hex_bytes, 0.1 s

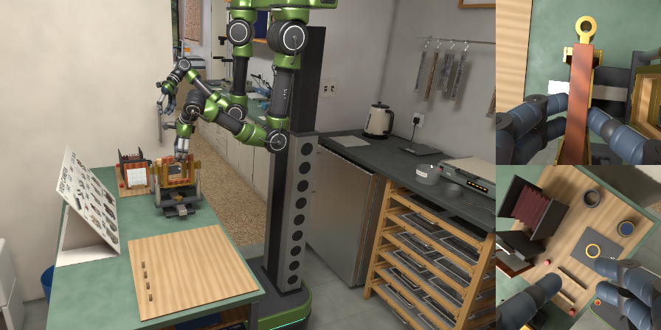R -395 421 1693, -23 97 -10, 43 19 88, 27, tips 0 -23 145, 12 22 147, -12 22 147. L -249 488 1248, -20 97 -13, -41 4 91, 11, tips 0 13 145, 12 -15 146, -12 -14 147. Base. Camera 1605, 2 38 93, 100 -4 0

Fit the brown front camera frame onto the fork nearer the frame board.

800800800800800800C7C8008008008008008008008008007FD80180D800800800FFF800800800800800800800800800800800800
